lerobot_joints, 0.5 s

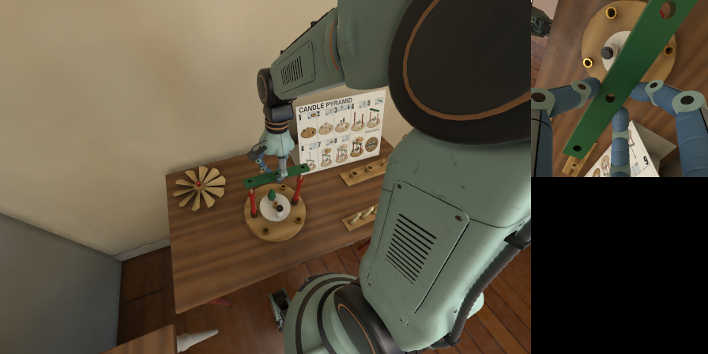R joints -4 8 113 3 62 4, 364 39 254, -17 4 -98, 99 -2 -17, 29, tips 0 -29 146, 17 10 145, -15 10 145. Torso joints 284. Base. Camera 40 186 725, 55 -19 -81, -33 -94 0
{"j1.pos": -4.0, "j2.pos": 7.8, "j3.pos": 112.6, "j4.pos": 2.9, "j5.pos": 61.9, "j6.pos": 3.7, "grip.pos": 20, "thumb_x.pos": 0.0, "thumb_y.pos": -29.1, "thumb_z.pos": 146.5, "index_x.pos": 16.7, "index_y.pos": 10.5, "index_z.pos": 145.3, "middle_x.pos": -14.9, "middle_y.pos": 10.0, "middle_z.pos": 145.2, "t1.pos": 284.2, "forward.pos": 0.0, "left.pos": 0.0, "turn_left.pos": 0.0}

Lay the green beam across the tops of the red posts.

{"j1.pos": -4.1, "j2.pos": 6.8, "j3.pos": 113.8, "j4.pos": 2.6, "j5.pos": 60.6, "j6.pos": 4.5, "grip.pos": 9, "thumb_x.pos": 0.0, "thumb_y.pos": -19.6, "thumb_z.pos": 143.5, "index_x.pos": 16.9, "index_y.pos": 5.2, "index_z.pos": 144.2, "middle_x.pos": -13.7, "middle_y.pos": 2.4, "middle_z.pos": 143.1, "t1.pos": 284.2, "forward.pos": -0.2, "left.pos": 0.2, "turn_left.pos": 0.0}
